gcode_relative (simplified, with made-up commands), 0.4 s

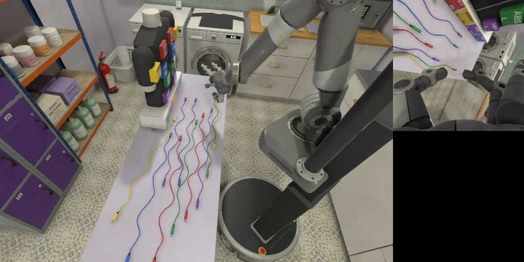R 544 100 222, 66 -9 -75, 73 -19 66, 31, tips 0 -36 160, 30 124 157, 0 19 160, -30 124 157. Base. Camera -100 689 887, 51 -39 -76, -58 -82 3

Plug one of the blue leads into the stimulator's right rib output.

G91 G1 X6.9 Y106.9 Z-46.1 A17.0 B-4.9 C-26.7 S21.1
M100 (thumb) 0.0 5.4 0.2
M100 (middle) 0.0 -3.3 0.0
